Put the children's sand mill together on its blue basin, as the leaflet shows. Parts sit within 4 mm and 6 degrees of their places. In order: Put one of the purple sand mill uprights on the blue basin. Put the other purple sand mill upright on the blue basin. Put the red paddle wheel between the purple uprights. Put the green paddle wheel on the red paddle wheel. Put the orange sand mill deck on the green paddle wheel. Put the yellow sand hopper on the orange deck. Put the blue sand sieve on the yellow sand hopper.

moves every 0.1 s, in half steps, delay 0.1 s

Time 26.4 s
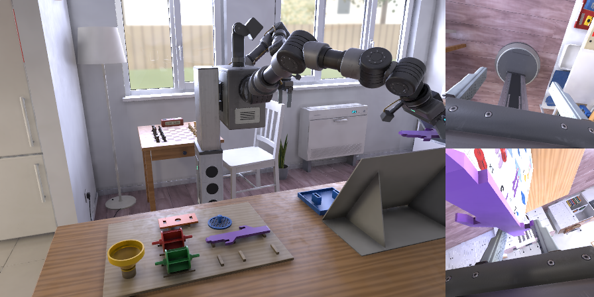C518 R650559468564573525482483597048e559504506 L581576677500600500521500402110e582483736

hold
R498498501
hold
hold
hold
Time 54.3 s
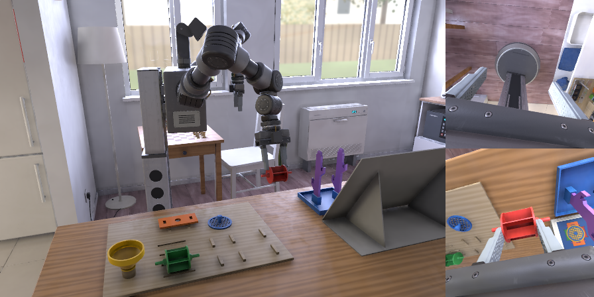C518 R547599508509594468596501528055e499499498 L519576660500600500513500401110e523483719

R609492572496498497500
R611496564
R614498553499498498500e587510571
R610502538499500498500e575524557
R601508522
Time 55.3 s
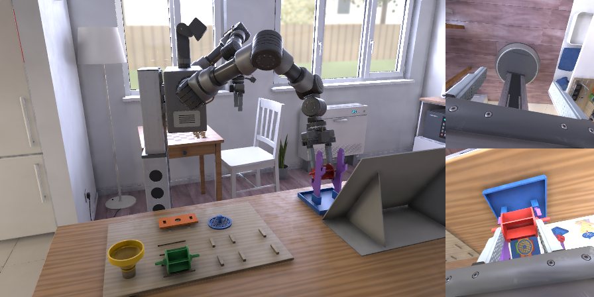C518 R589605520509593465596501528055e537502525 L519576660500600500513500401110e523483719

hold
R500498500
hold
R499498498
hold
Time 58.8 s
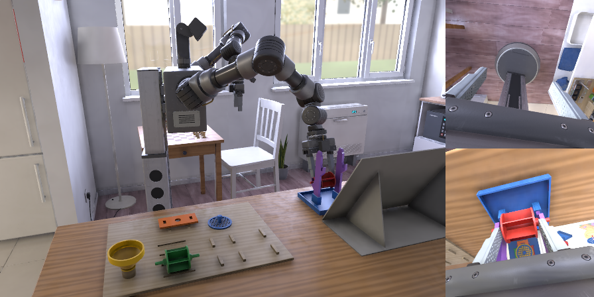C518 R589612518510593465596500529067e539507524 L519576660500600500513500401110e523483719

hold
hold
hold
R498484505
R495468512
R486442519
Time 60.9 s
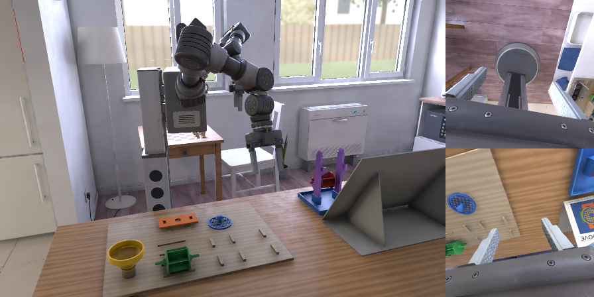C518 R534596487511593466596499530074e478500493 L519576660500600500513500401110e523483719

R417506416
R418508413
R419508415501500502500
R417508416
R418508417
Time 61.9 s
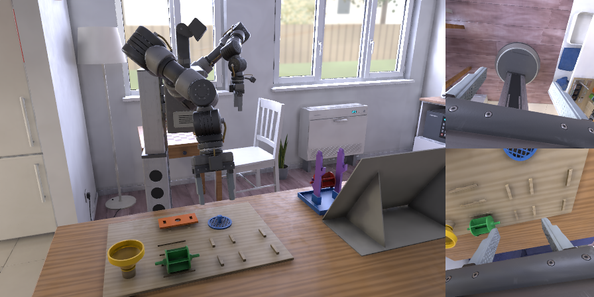C518 R494600446510593466596500530074e443499496 L519576660500600500513500401110e523483719

R419510415
R423516419
R432530430
R448542447
R468542467
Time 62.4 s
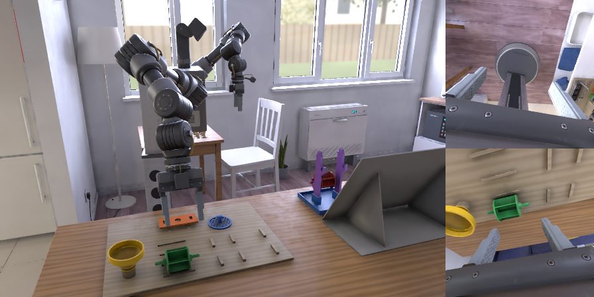C518 R474604426510593466596500530074e438505495 L519576660500600500513500401110e523483719

R488534486
R499520498
hold
hold
R501498502
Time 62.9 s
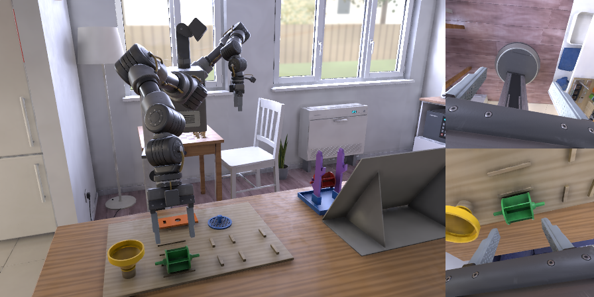C518 R470612422510593466596500530074e439511492 L519576660500600500513500401110e523483719

hold
R500504500
R500514500
R501530502
R501544502502502499500
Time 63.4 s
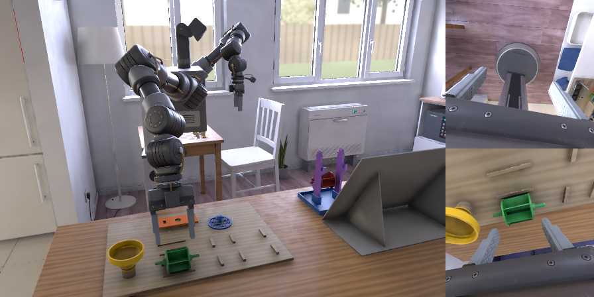C518 R470613422510593465596500529074e439512492 L519576660500600500513500401110e523483719

R501544502
R500534500
R500520500
hold
hold
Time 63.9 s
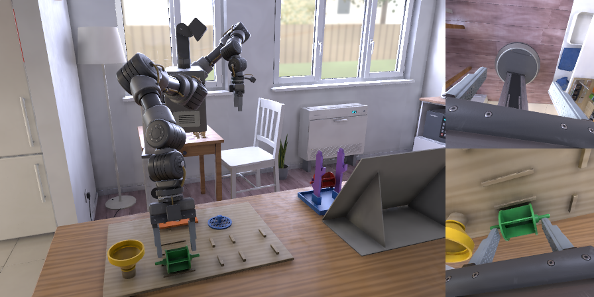C518 R471622422510594466596500529074e440517490 L519576660500600500513500401110e523483719

hold
R498500501500500500466
hold
hold
hold
hold
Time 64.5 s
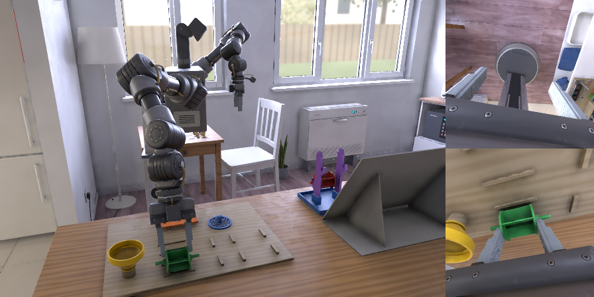C518 R470622422510594466596500529055e440517490 L519576660500600500513500401110e523483719

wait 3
R501482502
R502462504
R511436508e491462516
R525424516
R552428533503500501500
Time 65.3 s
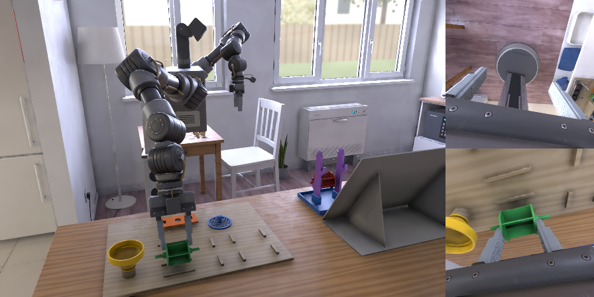C518 R471615422510593466596500529055e439513491 L519576660500600500513500401110e523483719

R578444550508500502500
R595460560511500503500
R601472563514500504500
R603476566514500504500
R603476566514500504500
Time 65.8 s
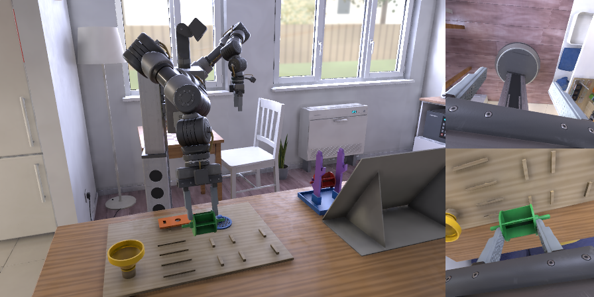C518 R489602434509596472596500528055e447503493 L519576660500600500513500401110e523483719

R601476567514500504500
R600474566513500502500
R601476567513500502500
R603476566514500504500e570510491
R603476566514500504500
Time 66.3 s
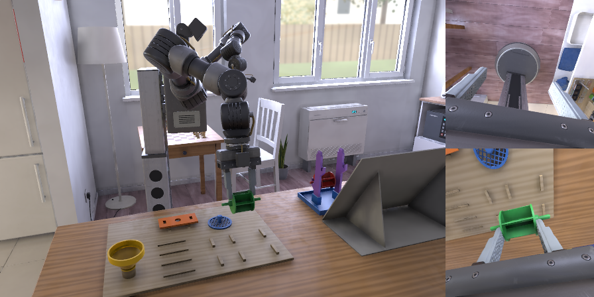C518 R515596450506598482596500528055e462501492 L519576660500600500513500401110e523483719

R603476566514500504500
R600476566514500504500
R600474566514500504500
R602472565513500502500
R603474566513500502500
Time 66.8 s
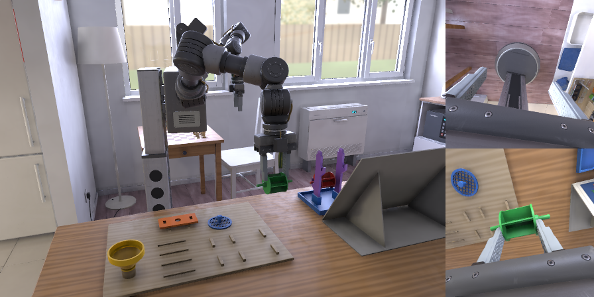C518 R540590466501600493596500528055e483503491 L519576660500600500513500401110e523483719

R604474568513500502500
R603474566513500502500
R607476565513500502500
R608480559513500502500
R613486552510500501500
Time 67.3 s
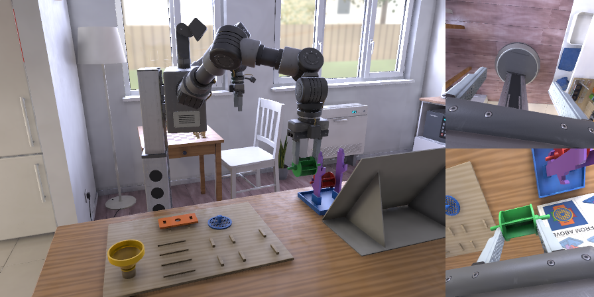C518 R565584482498600504596501527055e509499502 L519576660500600500513500401110e523483719

R615492546
R606502542
R592510543
R556524547
R523534554
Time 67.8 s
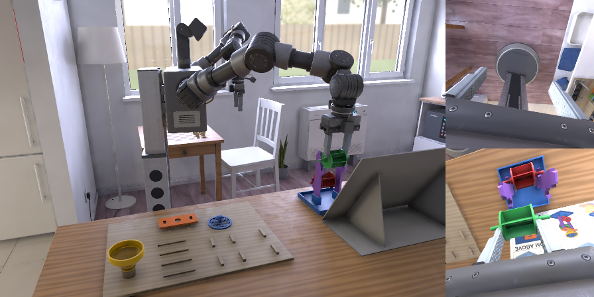C518 R591584494497600509596501527055e535505520 L519576660500600500513500401110e523483719

R498532547
R491520533
R494510517
hold
hold
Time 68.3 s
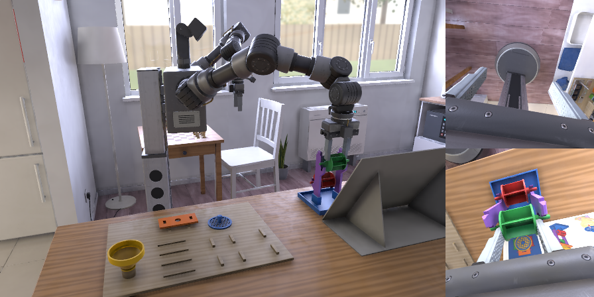C518 R593590503498600508596500527055e534506519 L519576660500600500513500401110e523483719

hold
hold
hold
hold
R500500500503498501500
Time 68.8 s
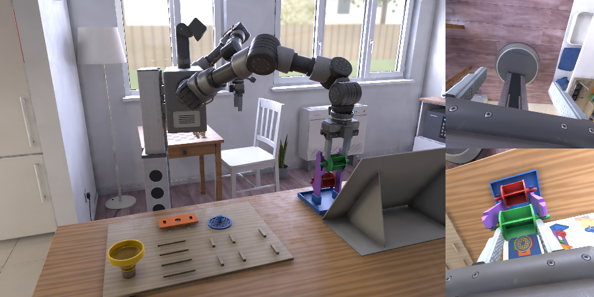C518 R594590504498600508596500527055e534506519 L519576660500600500513500401110e523483719

R499502498
R497506499
R497510499
R500512500
R500512500
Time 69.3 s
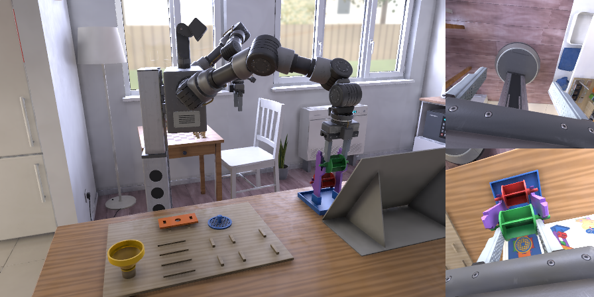C518 R593591503497600509596500528055e534506519 L519576660500600500513500401110e523483719

R501512502
R498512501
R498512501
R500510500
hold
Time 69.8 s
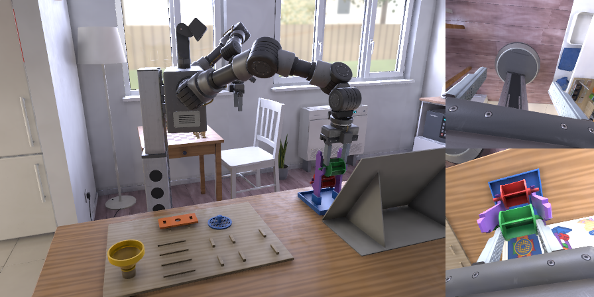C518 R593595503497600509596500528055e535508518 L519576660500600500513500401110e523483719

hold
hold
R498500501500500500512
hold
hold
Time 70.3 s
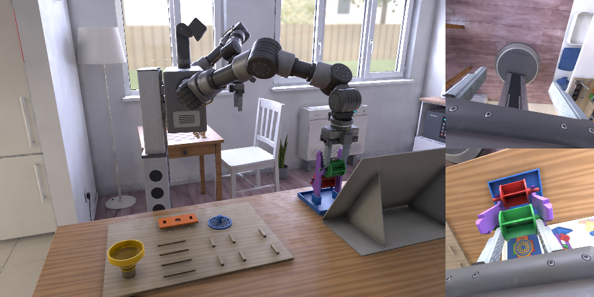C518 R593595503497600509596500528055e535508518 L519576660500600500513500401110e523483719

hold
hold
hold
R502484499
R500464496
R494436494
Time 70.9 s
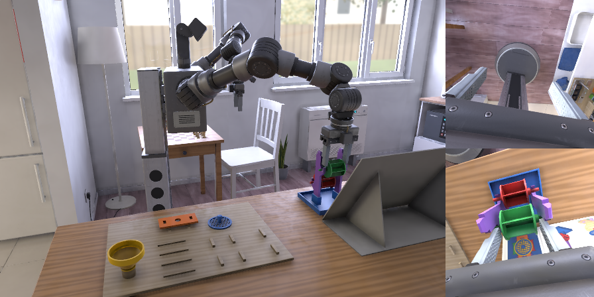C518 R594594503497600509596500528067e535508518 L519576660500600500513500401110e523483719

R481422490500502500500
R451432486498510501500
R418456479496520502509
R392482475497530504500
R383498474497538504500
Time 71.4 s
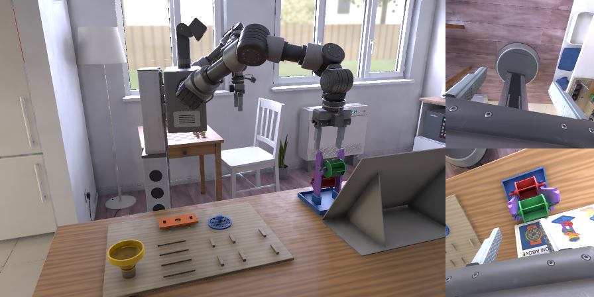C518 R583579500498600508598500520067e526498515 L519576660500600500513500401110e523483719

R381510475497542504500e384496427
R382518476497542504500e387492444
R383524478497544504500e390498454
R384530480496544505500e392508457
R384534477496544505500e395514462
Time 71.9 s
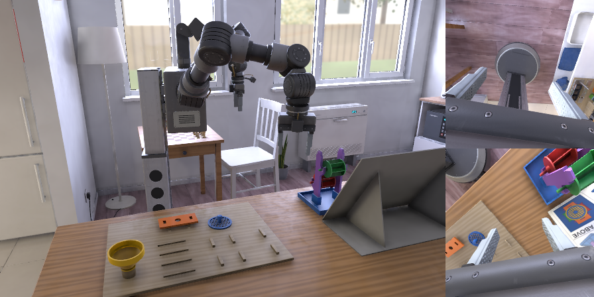C518 R554583494499600507599502484076e497497499 L519576660500600500513500401110e523483719

R383538475497544504500e396518469
R384540477496544502500e395520476
R387538478496544502500e398514485
R385536479496544502500
R385536479497542504500
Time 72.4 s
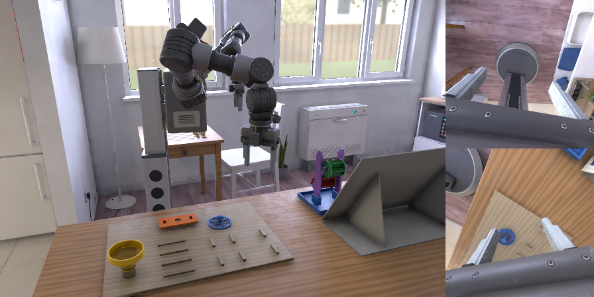C518 R526592488500600504586503449076e471501491 L519576660500600500513500401110e523483719

R387536478497542504500
R387536478496544502500
R389536477496544500500
R387536478498542501500
R386536476498542501500
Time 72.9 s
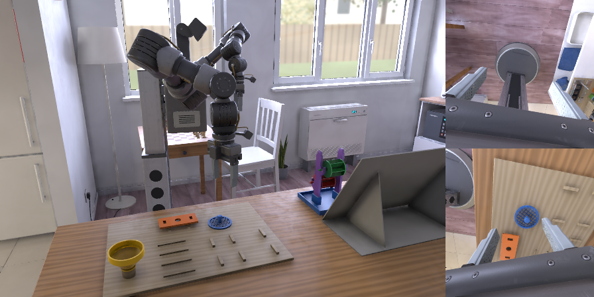C518 R498601483500600502561502421076e448501494 L519576660500600500513500401110e523483719

R387536478498542501500
R387538478496540500500
R393544479497534499500
R408552482498524501500
R428560485498514501500
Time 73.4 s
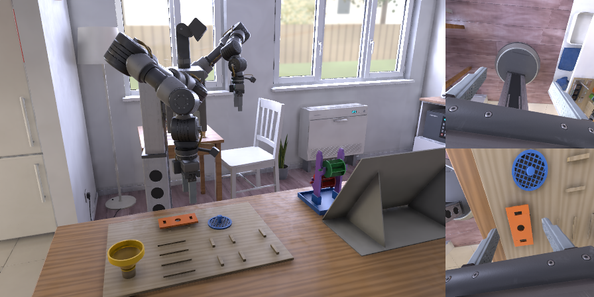C518 R471612478501600500533500405076e429503500 L519576660500600500513500401110e523483719

R457552492
R484538495
R497520499
hold
hold
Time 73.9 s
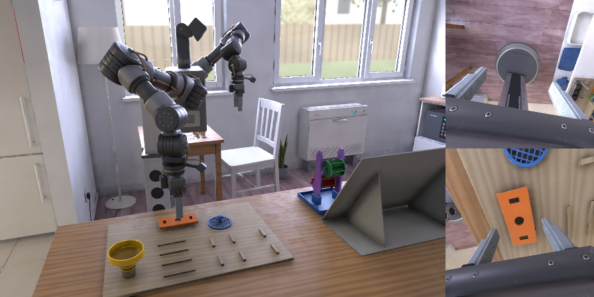C518 R463622476500600500529500404076e424509500 L519576660500600500513500401110e523483719

hold
hold
R500510500
R500522500
R500538500
R500546500502500499500
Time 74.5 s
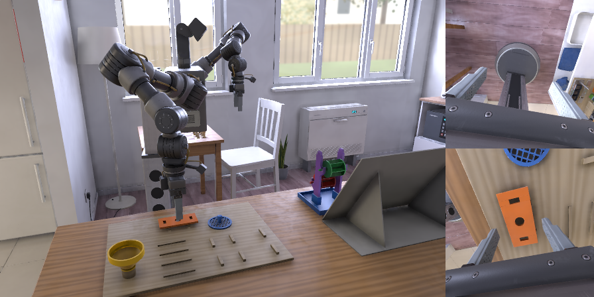C518 R463623476500600500529500404076e424511499 L519576660500600500513500401110e523483719

R500540500
R500528500e501524490
R500512500e500514496
Re499508498
hold
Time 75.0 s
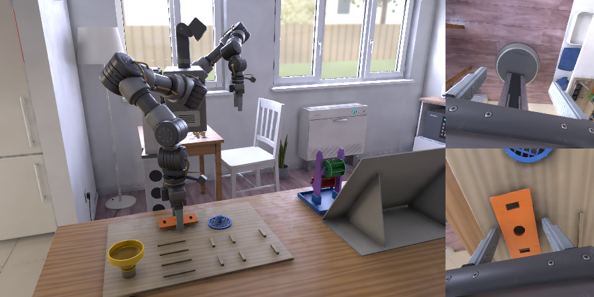C518 R463632476500600501529500404076e425517496 L519576660500600500513500401110e523483719

R500500500500500500464
hold
hold
hold
hold
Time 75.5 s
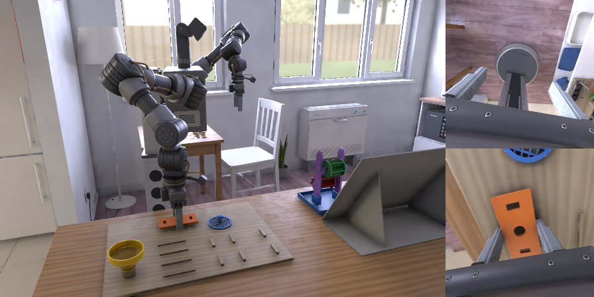C518 R463632476500600500529500404056e425517496 L519576660500600500513500401110e523483719

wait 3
R498484501
R501464502
R515440506
R534428511
R563428518
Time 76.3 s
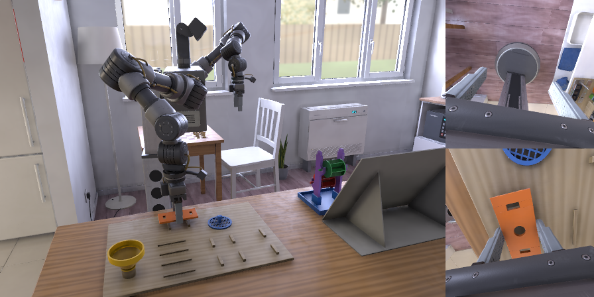C518 R464626476500600500529500404055e425513498 L519576660500600500513500401110e523483719

R586436523
R600446527
R604454527e559490479
R606458531e564498476
R606458531e569500476
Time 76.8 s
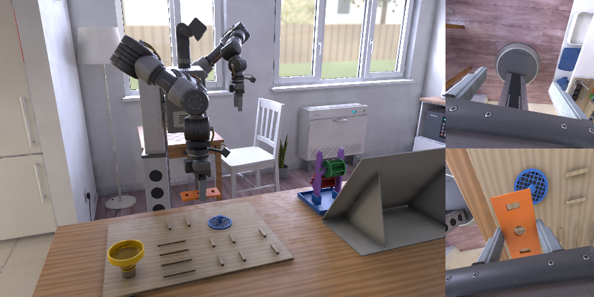C518 R484610481500600500529500404055e436505496 L519576660500600500513500401110e523483719

R606456531e574500477
R608456530e578504480
R606456531e581508481
R605456529e587498488
R605456529e593482499
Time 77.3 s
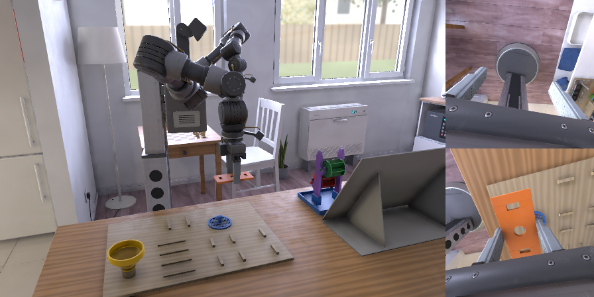C518 R510599489500600500529500404055e454505491 L519576660500600500513500401110e523483719

R606458531e598466512
R606456531e598470517
R608454530e595478518
R606456531e593480524
R607458528499502498500e595472535
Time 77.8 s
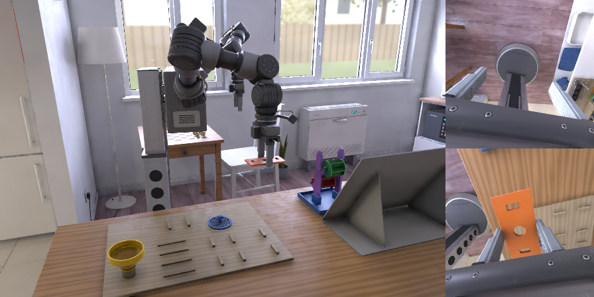C518 R536588495499600500529500404055e478499493 L519576660500600500513500401110e523483719

R608460530
R611464532
R612472534
R611480532
R615488530
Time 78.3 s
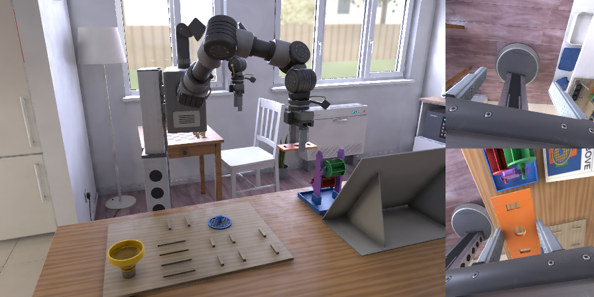C518 R563579503499600500528500404055e503492504 L519576660500600500513500401110e523483719

R612494529
R600506527
R583518523
R550526511
R522526502
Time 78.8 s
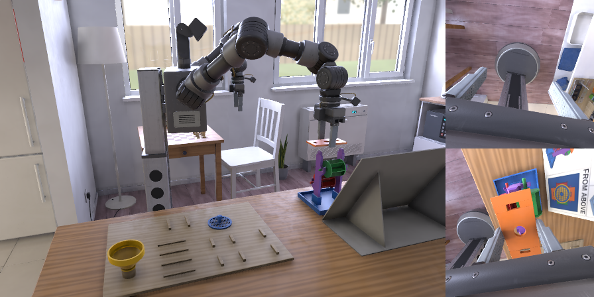C518 R589580510499600500528500404055e527494520 L519576660500600500513500401110e523483719

R504516498
hold
R497498499
hold
hold
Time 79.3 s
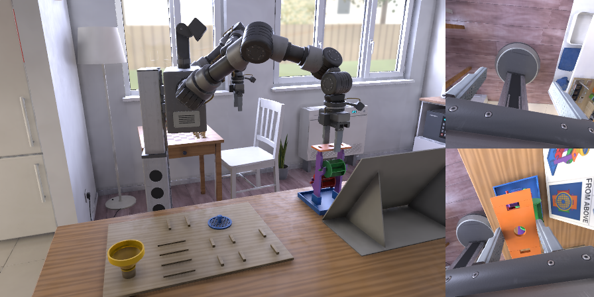C518 R592584510500600500528500404055e529496520 L519576660500600500513500401110e523483719

R500502500
R500504500
R500506500503500501500
R500510500
R500512500
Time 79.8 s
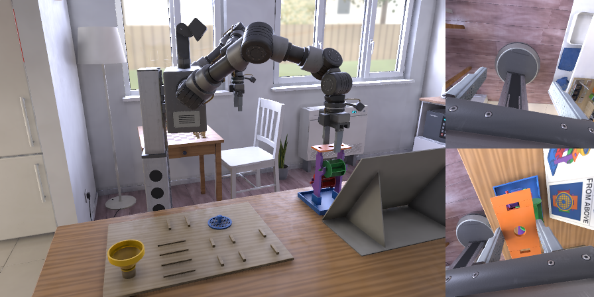C518 R592584510500600500528500404055e530497520 L519576660500600500513500401110e523483719

R500512500
R498512501
R498512501
R498512501
R500508500
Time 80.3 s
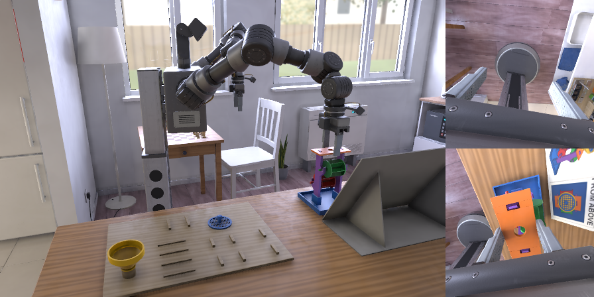C518 R591587510500600501528501404055e530498519 L519576660500600500513500401110e523483719

R500504500
hold
hold
R498500501500500500521
hold
hold
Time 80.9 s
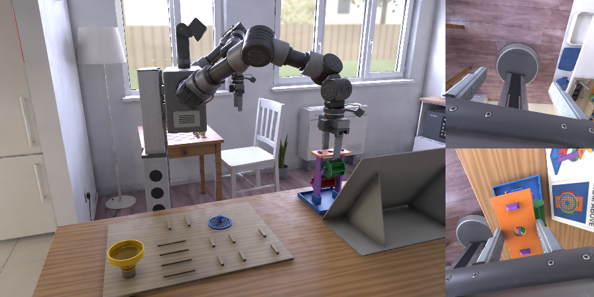C518 R591589510500600501528501404055e530499519 L519576660500600500513500401110e523483719

hold
hold
hold
R500498500
hold
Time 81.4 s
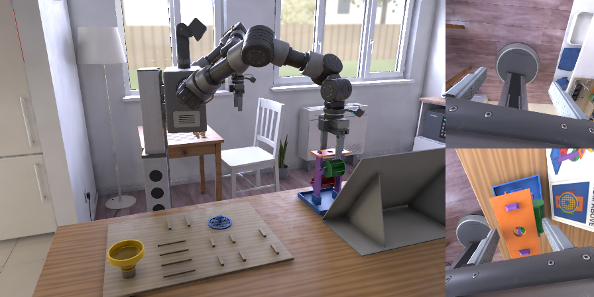C518 R591589510500600501528501404076e530499519 L519576660500600500513500401110e523483719

hold
hold
hold
R500484500
R497466499
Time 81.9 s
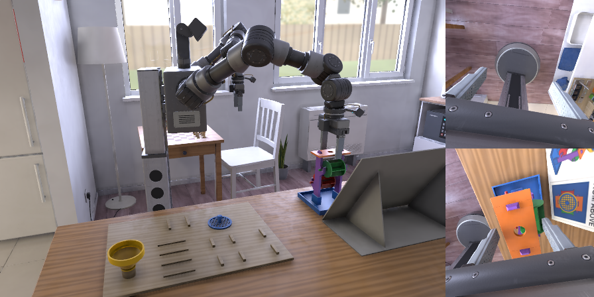C518 R591589510500600501528501404076e530499519 L519576660500600500513500401110e523483719

R484452491
R463452479
R435464461498508501500
R413482445497516499532
R399498437496526502500
